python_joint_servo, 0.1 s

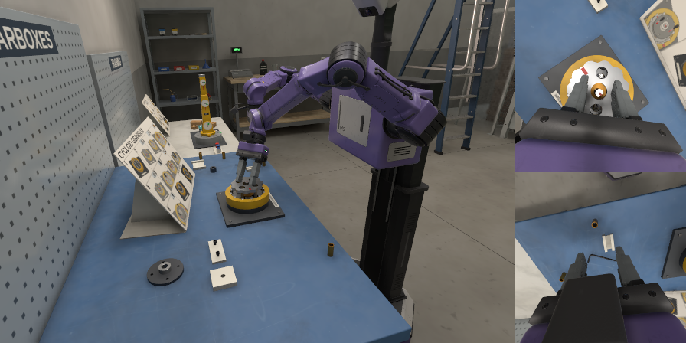R joints 128 67 58 123 72 103 18, 421 -260 131, 0 1 -100, 0 100 1, 52. L joints 130 -2 45 91 -51 -80 -36, 546 56 101, 37 38 -85, 71 -71 0, 41. Torso joints 719. Base. Camera 728 894 514, -23 -88 -41, -96 27 -3
right.servo_j([2.236, 1.171, 1.018, 2.139, 1.252, 1.805, 0.323])
right.gripper.move(0.052)
left.servo_j([2.265, -0.036, 0.782, 1.595, -0.889, -1.395, -0.632])
left.gripper.move(0.041)
torso.move(0.719)
base.move(0.000, 0.000, 0.000)

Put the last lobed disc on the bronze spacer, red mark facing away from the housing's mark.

right.servo_j([2.237, 1.173, 1.018, 2.142, 1.251, 1.805, 0.323])
left.servo_j([2.252, -0.046, 0.773, 1.597, -0.907, -1.377, -0.624])
left.gripper.move(0.031)
base.move(0.000, 0.000, 0.001)
